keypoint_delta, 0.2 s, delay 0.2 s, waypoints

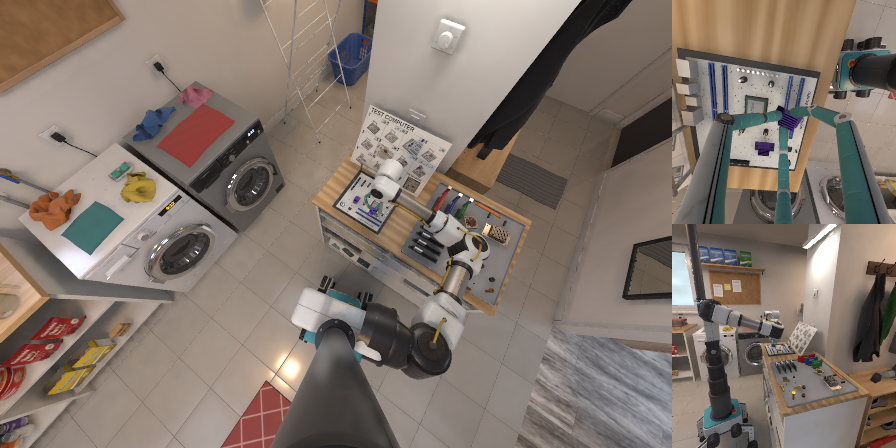R 178 966 447, -3 100 -3, -82 -4 -56, 16, tips 0 -10 198, 16 8 199, -15 8 199. Base. Camera 1060, 0 93 36, 100 0 0

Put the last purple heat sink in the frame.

R435502526481500496512501505t500504499i469492488m531494487 B500500500
